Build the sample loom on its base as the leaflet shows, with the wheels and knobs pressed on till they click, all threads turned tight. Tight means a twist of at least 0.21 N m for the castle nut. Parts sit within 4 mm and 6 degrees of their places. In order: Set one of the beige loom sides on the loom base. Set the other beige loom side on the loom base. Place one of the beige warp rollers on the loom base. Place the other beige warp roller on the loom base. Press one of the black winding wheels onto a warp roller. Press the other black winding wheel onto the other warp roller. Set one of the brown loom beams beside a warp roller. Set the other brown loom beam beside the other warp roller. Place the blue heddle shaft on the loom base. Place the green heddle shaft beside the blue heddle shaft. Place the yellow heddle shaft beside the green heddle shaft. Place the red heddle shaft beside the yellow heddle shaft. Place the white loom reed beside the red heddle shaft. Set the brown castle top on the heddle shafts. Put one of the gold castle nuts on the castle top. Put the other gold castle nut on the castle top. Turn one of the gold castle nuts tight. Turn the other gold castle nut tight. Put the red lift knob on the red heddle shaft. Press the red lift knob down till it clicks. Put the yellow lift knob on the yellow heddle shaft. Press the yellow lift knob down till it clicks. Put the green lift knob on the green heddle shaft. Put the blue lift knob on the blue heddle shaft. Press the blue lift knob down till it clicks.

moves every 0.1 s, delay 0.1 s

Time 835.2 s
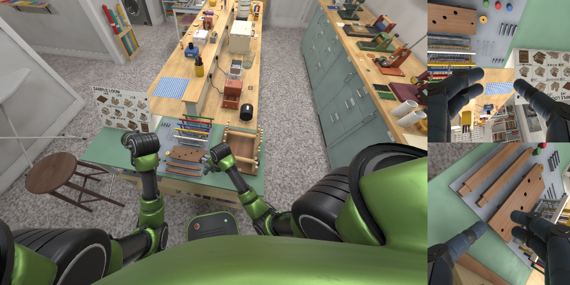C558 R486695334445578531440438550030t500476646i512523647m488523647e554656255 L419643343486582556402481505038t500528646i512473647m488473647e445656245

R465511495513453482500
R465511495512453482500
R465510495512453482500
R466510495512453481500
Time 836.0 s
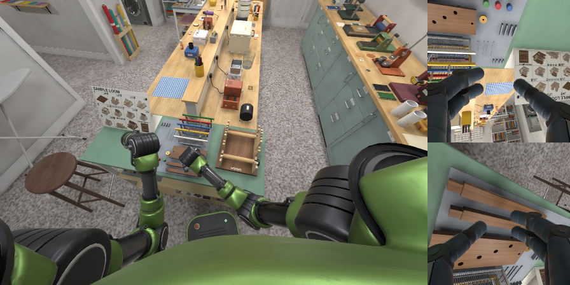C558 R467702331460591505414464463030t500476646i512523647m488523647e539654267 L419643343486582556402481505038t500528646i512473647m488473647e445656245

R471510496510453480500
R473509496510453480500
R477509496509455480500
R481509497508459482500
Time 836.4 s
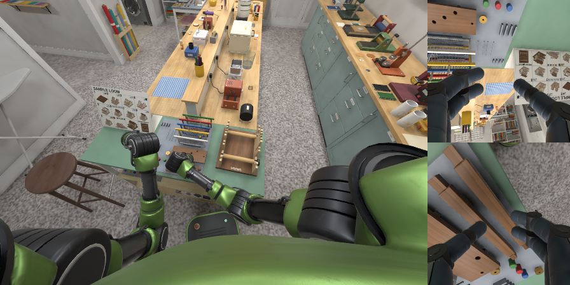C558 R456706330482598499443488419030t500476646i512523647m488523647e530652270 L419643343486582556402481505038t500528646i512473647m488473647e445656245

R487511497507468486500
R493513498505478490500
R497511498503487494500
hold
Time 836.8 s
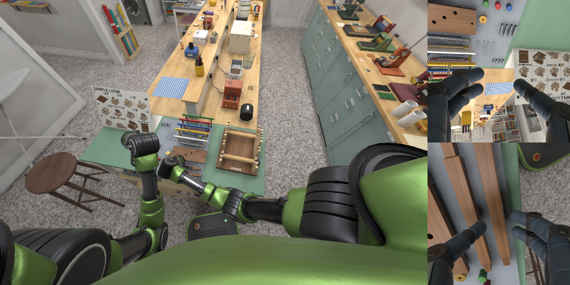C558 R452709329498600502474501403030t500476646i512523647m488523647e525650271 L419643343486582556402481505038t500528646i512473647m488473647e445656245

hold
hold
hold
hold
hold
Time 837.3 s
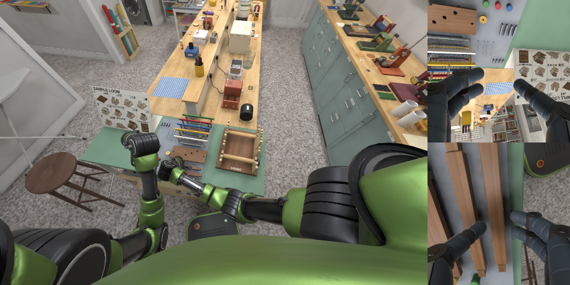C558 R451712329501600504482504402030t500476646i512523647m488523647e524650271 L419643343486582556402481505038t500528646i512473647m488473647e445656245

R502500500 L502499499
L503500499
hold
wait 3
R501503498500500495500
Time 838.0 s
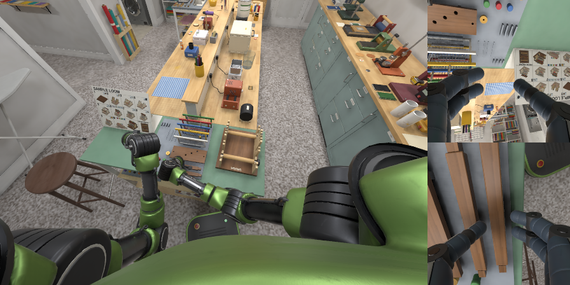C558 R451712329501600504482504402030t500476646i512523647m488523647e524650271 L420643343486582556402481505038t500528646i512473647m488473647e445656245

R501507498499501492500
R501514498499501491500
R500518498
R501516498500500497500
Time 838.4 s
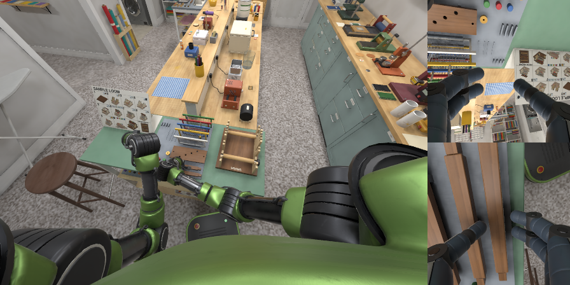C558 R452715329508600503482504402030t500476646i512523647m488523647e521649272 L420643343486582556402481505038t500528646i512473647m488473647e445656245

R501510499
hold
Rt500505500i500496500m500496500
Rt500501500i500495500m500495500
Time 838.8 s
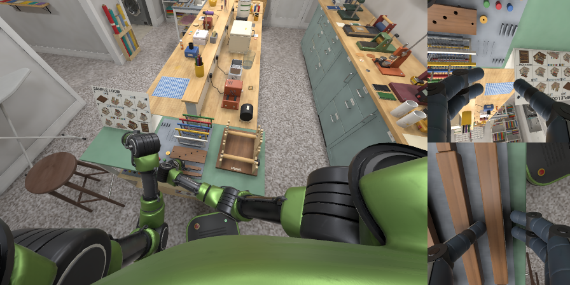C558 R452718329510599503482505402030t500476646i512523647m488523647e520648272 L420643343486582556402481505038t500528646i512473647m488473647e445656245

Ri500495500m500495500
Rt500498500i500495500m500495500
Ri500495500m500495500
Ri500495500m500499500
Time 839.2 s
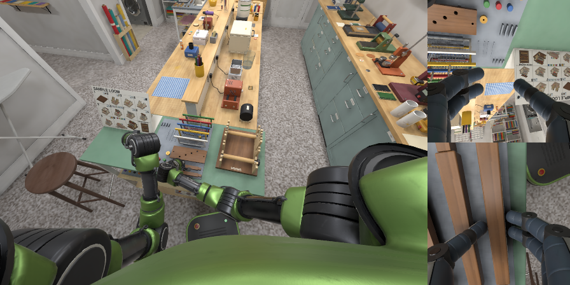C558 R452718329510599503482505402024t500477646i512517647m488519647e520648272 L420643343486582556402481505038t500528646i512473647m488473647e445656245

Ri500495500m500500499
Ri500495500
Rt500506498i500496498m500494498
Rt500519493i500487494m500484495
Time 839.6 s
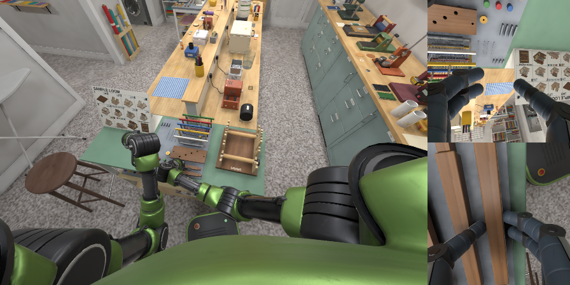C558 R452718329510599503482505402023t500476646i512513647m488519647e520648272 L420643343486582556402481505038t500528646i512473647m488473647e445656245

Rt500529486i500479489m500475490
Rt500529485i500474487m500472487
Rt500526487i500472486m500472487
Rt500525488i500471485
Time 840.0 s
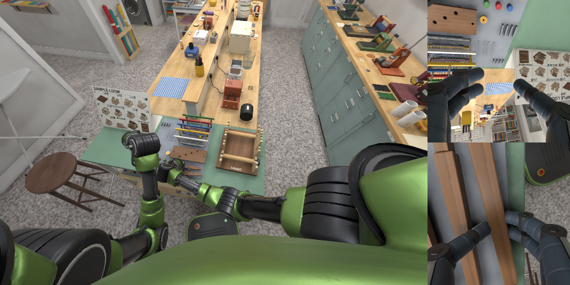C558 R452718329510599503482504402016t500483643i512514647m488517647e520648273 L420643343486582556402481505038t500528646i512473647m488473647e445656245

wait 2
R504486503
R509472507499500500500
R521457516498501500500
R534450523497501500500
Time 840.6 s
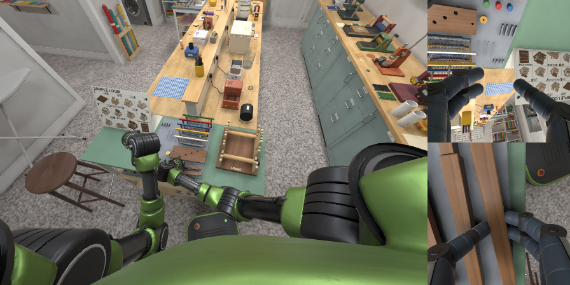C558 R453715329510599502482504402015t500482643i512514647m488516646e521648272 L420643343486582556402481505038t500528646i512473647m488473647e445656245

R546446531497501500500
R554446535497501499500
R559448538497500499500
R562450539497500499500
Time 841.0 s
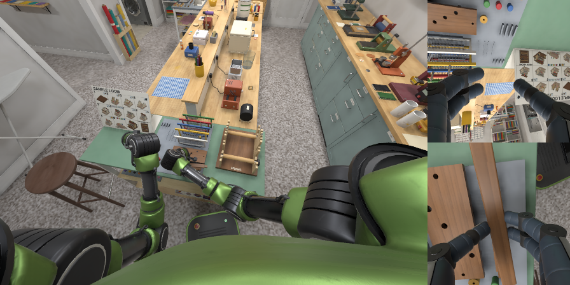C558 R462702336510600500481501402015t500482643i512514647m488516646e527650273 L420643343486582556402481505038t500528646i512473647m488473647e445656245

R564452540497500500500
R565453540
R566455540497500501500
R567456540497499502500
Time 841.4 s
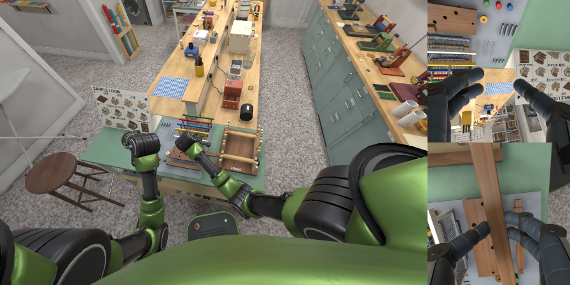C558 R482685350510599496481498402015t500482643i512514647m488516646e533651276 L420643343486582556402481505038t500528646i512473647m488473647e445656245

R568458540497499502500
R569460541497499503500
R570464542498500503500
R570468545498500503500
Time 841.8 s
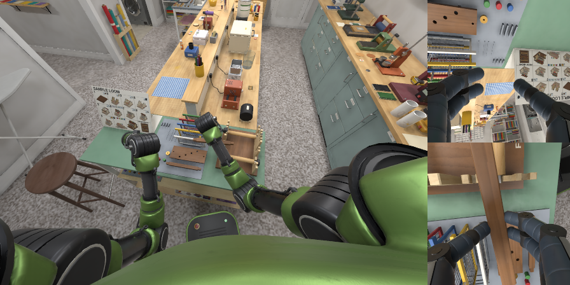C558 R502673362507599492482494402015t500482643i512514647m488516646e537651282 L420643343486582556402481505038t500528646i512473647m488473647e445656245

R570477548499500502500t500525488i500471484m500473486
R569486551500501502500
R567500554502502500500
R564512556503502499500
